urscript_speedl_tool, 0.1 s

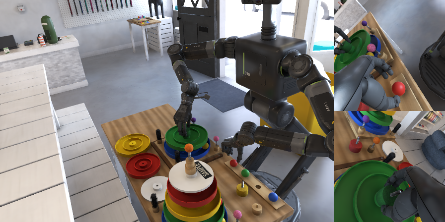R 25 730 1106, 0 100 0, -50 0 -87, 35, tips 12 22 124, 24 71 125, 6 73 125, -10 43 56, -22 42 51. L 231 782 939, 0 100 0, 40 0 -92, 47, tips 15 -16 124, 24 -78 125, 6 -78 125, -10 -40 66, -21 -39 59. Base. Camera 845, -5 48 88, 99 10 0

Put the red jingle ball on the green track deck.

speedl(in_tool([0.000, 0.000, 0.000, 0.00, 0.00, 0.00]), a=5) # right
rq_move(202) # right
set_thumb([-0.011, -0.059, 0.040]) # right
set_index([0.008, 0.026, 0.011]) # right
set_middle([-0.006, 0.022, 0.018]) # right
set_ring([0.000, 0.000, 0.000]) # right
set_little([0.000, 0.000, 0.000]) # right
speedl(in_tool([0.000, 0.000, 0.000, 0.00, 0.00, 0.00]), a=5) # left
rq_move(130) # left
set_thumb([0.000, 0.000, 0.000]) # left
set_index([0.000, 0.000, 0.000]) # left
set_middle([0.000, 0.000, 0.000]) # left
set_ring([0.000, 0.000, 0.000]) # left
set_little([0.000, 0.000, 0.000]) # left
set_base([0.000, 0.000, 0.00])
